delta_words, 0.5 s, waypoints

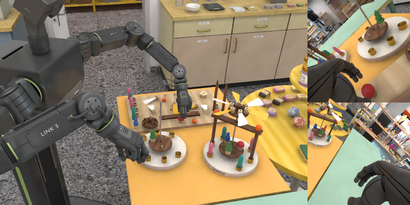R -64 575 588, 0 100 0, 100 0 -9, 30, tips 12 18 104, 20 61 105, 6 60 105, -8 34 55, -18 33 50. L 127 840 1158, 0 100 0, -21 0 98, 40, tips 13 -13 104, 20 -66 105, 5 -66 105, -8 -34 55, -18 -33 50. Base. Camera 909, 0 56 83, 100 1 0

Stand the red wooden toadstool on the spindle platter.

R right 0 open 1t500500500i500499500m500500500r500500499l501500499 L down 22t500500500i500500500m500500501r500500500l500500500 B500500500
